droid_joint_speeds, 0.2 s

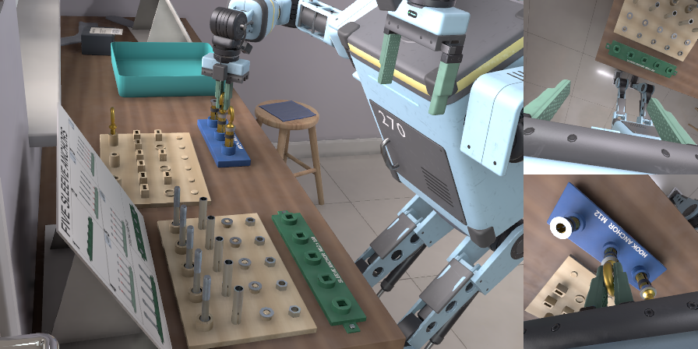R joints 86 91 -53 128 -89 91 -8, 363 -425 118, 0 -1 -100, -71 70 -1, 10. L joints 25 138 39 107 144 -96 41, 368 278 419, 0 0 -100, 0 -100 0, 110. Torso joints 344. Base. Camera 907 907 689, -40 -79 -47, -91 41 9

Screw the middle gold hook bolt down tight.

[-0.09, 0.01, 0.08, 0.00, 0.00, -0.01, 2.13, 1.00, 0.00, 0.00, 0.00, 0.00, 0.00, 0.00, 0.00, 0.00, 0.000, 0.000, 0.000, 0.00]
